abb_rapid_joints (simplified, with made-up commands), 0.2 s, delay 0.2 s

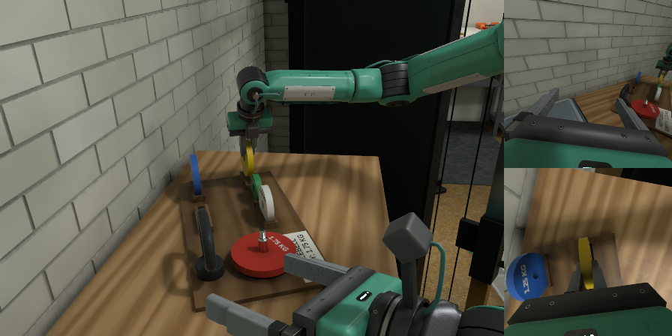R joints 53 42 -49 75 -138 93 -93, 712 -449 118, 16 -29 -94, -92 -40 -4, 16. L joints -3 15 15 132 56 -54 141, 550 270 280, 88 -46 -11, -48 -85 -22, 110. Torso joints 700. Base. Camera 487 588 558, 18 -89 -42, -98 -18 -5
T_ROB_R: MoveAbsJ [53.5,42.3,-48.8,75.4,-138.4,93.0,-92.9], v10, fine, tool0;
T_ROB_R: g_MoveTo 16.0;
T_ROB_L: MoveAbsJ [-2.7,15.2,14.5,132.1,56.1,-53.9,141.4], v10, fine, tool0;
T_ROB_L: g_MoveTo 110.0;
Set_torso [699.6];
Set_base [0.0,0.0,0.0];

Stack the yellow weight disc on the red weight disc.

T_ROB_R: MoveAbsJ [48.6,47.9,-41.8,88.9,-132.0,85.9,-90.7], v300, fine, tool0;
T_ROB_R: g_MoveTo 0.0;
T_ROB_L: MoveAbsJ [-3.0,15.2,14.5,131.9,56.4,-53.6,141.0], v10, fine, tool0;
Set_torso [701.6];
Set_base [-0.1,-0.1,0.0];
